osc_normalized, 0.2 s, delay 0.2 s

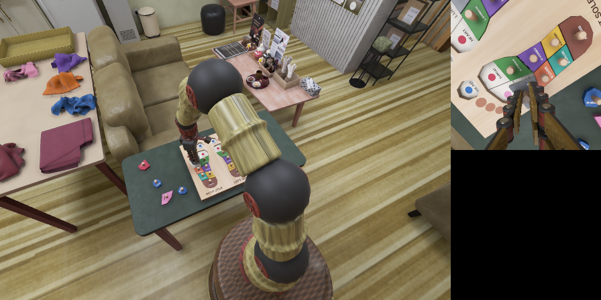R 590 11 94, 0 -1 -100, -79 62 0, 10. Base. Camera 41 157 966, 48 -28 -83, -50 -87 0

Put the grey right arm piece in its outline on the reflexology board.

[0.002, 0.000, -0.032, 0.001, 0.000, 0.005, 0.90, 0.000, 0.000, 0.000]
